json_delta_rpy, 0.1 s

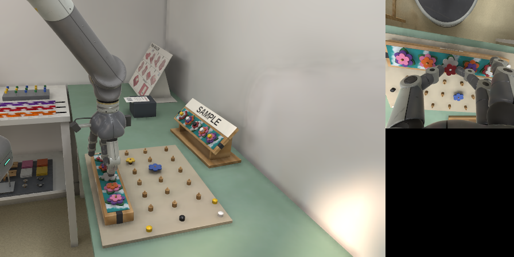R 411 182 90, -1 3 -100, -34 94 3, 25, tips 0 -25 176, 30 99 175, 0 23 178, -30 99 175. Base. Camera 512 -727 585, 14 92 -38, 99 -13 7

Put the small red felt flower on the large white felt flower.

{"arm": {"position": {"x": 0.0, "y": 0.2, "z": -6.1}, "rotation": {"roll": 0.0, "pitch": 0.0, "yaw": 0.5}, "grip": 0.07}}
